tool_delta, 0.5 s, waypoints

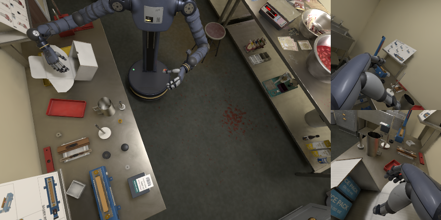R -560 1029 665, 36 93 6, 35 -8 -93, 75, tips 15 -2 125, 21 87 125, 4 89 125, -12 89 122, -27 87 109. L 108 893 524, -96 17 -24, -18 29 94, 96, tips 15 12 123, 21 -106 124, 4 -106 125, -13 -107 122, -28 -104 102. Base. Camera 2062, 11 94 33, 99 -11 0

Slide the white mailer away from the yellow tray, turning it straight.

R525539536500529504475t500511500i500489500m500489500r500487500l500492500 L500500500 B500500500
